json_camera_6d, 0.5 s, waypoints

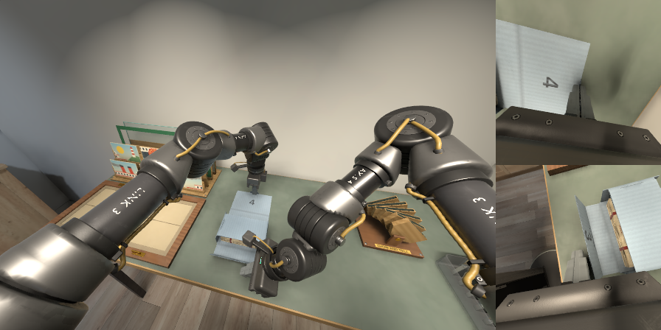R -7 296 458, -54 56 63, 24 -62 75, 0. L 30 115 724, 0 79 61, 22 -60 77, 0. Base. Camera 548, 0 -79 -61
{"right": {"position": [-0.007, 0.296, 0.458], "rotation": [-0.809, -0.554, -0.196, 0.242, -0.618, 0.748], "gripper": 0.000}, "left": {"position": [0.030, 0.115, 0.724], "rotation": [-0.975, -0.138, 0.176, 0.224, -0.596, 0.771], "gripper": 0.000}, "base": [0.000, 0.000, 0.000]}

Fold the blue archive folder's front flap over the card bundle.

{"right": {"position": [0.012, 0.299, 0.490], "rotation": [-0.789, -0.574, -0.217, 0.247, -0.621, 0.744], "gripper": 0.000}, "left": {"position": [0.030, 0.118, 0.726], "rotation": [-0.974, -0.140, 0.178, 0.226, -0.590, 0.775], "gripper": 0.000}, "base": [0.000, 0.000, 0.000]}
